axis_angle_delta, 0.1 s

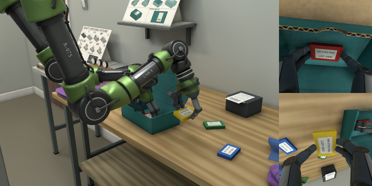R 559 -240 128, 20 24 -95, -5 97 24, 47, tips 0 -32 145, 12 33 146, -12 33 146. L 559 -3 24, 21 0 -98, 1 100 0, 75, tips 0 47 145, 12 -45 147, -12 -45 147. Base. Camera -138 -955 575, 53 77 -35, 82 -58 -4

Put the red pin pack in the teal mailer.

right position: 0.0 0.0 0.0; gripper: 3.3; thumb: 0.0 1.0 -0.2; index: 0.0 -0.5 0.0; middle: 0.0 -1.1 -0.2
left position: 0.0 0.0 -0.2; rotation: -0.88 -0.44 -0.18 0.1; gripper: 6.0; thumb: 0.0 -1.2 -0.1; index: 0.0 1.1 0.0; middle: 0.0 1.0 0.0
base: 0.0 0.0 0.0
